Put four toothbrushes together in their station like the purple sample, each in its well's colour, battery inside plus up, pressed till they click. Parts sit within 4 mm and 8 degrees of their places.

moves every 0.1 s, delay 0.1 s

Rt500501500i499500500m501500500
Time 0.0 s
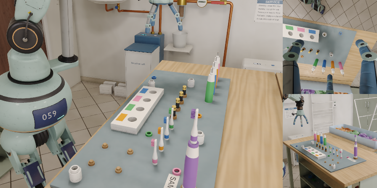C526 R521555522500600500565500576142t500418647i571541647m429541647e441471493

R506507499500501500500t500512500i490494500m510494500
R515518499500502500500
R524530498500503500500t500510499i491495499m509495499
R531538497500503500500t500507499i491495499m509495499
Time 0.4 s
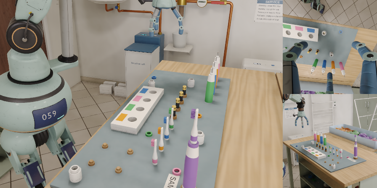C526 R528565521499600500567501574121t500431647i559534647m441534647e448475495

R533541497500504500500t500506500i490495500m510495500
R533542497500504499500t500505500i490494500m510494500
R533542497500504499500t500506500i489494500m511494500
R533543497500504499500t500507500i490494500m510494500
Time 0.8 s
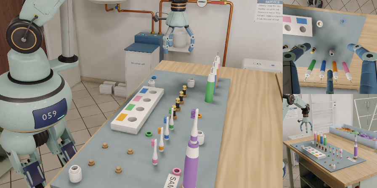C526 R543583520499600500572501570097t500439646i547527647m453527647e463488498

R533544496500505499500t500508500i490494500m510494500
R531545497500505499500t500508500i490494500m510494500
R525541498500504499500t500509500i490494500m510494500
R517535498t500509500i490494500m510494500
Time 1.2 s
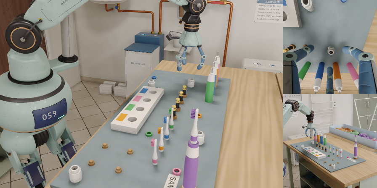C526 R555602518499600500576501565072t500449647i535520647m465520647e476505500

R509523499500502498500t500511500i490494500m510494500
Rt500512500i496497500m504497500
Rt500512500i496497500m504497500
Rt500512500i497498500m503498500
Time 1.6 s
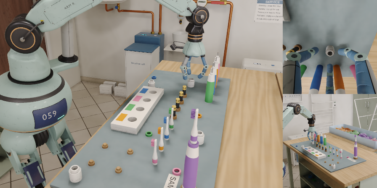C526 R556606518500600500577500564053t500462647i529516647m471516647e479508500

Rt500503499i493497498m507497498
Rt500501500i499500500m501500500
R500502500t500504499i495498499m505498499
R500508501t500513497i487493495m513493495
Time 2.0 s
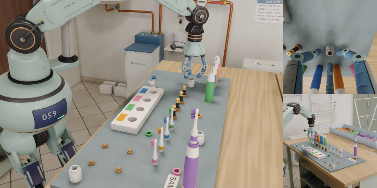C526 R556606518500600500577500564044t500467646i525514646m475514646e479508500

R500512501t500503501i501500501m499500501
R500513501t500504500i496497499m504497499
R500511500t500501502i501500503m499500503
R500507500t500504500
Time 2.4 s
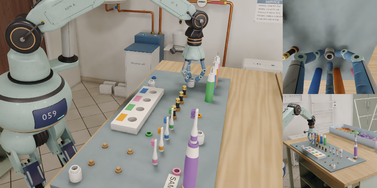C526 R556611518500600500577500564030t500475646i519511645m481511645e480511500

R500503500t500503500i499499501m501499501
R500502500t500501500i499500500m501500500
R500502500t500506498i492496496m508496496
R500502500t500512495i484491492m516491492
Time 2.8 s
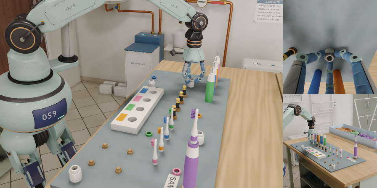C526 R556612518500600500577500564027t500477646i518511646m482510646e480511500

R499499499t500516492i480488488m520488488
R497491497t500515493i481489489m518489489
R491483494t500514494i482490490m518489490
R479481486
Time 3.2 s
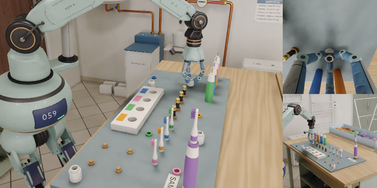C526 R555609517500600500577500564024t500479645i517509645m484510645e478508499

R467484478
R461489474
R459494473
R458497473
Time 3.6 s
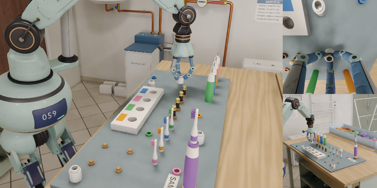C526 R536604505501600500577499564023t500479645i517509645m484510645e467492492

R457499472i482491490m516490491
R458499473
R460499474500499501500
R467499478
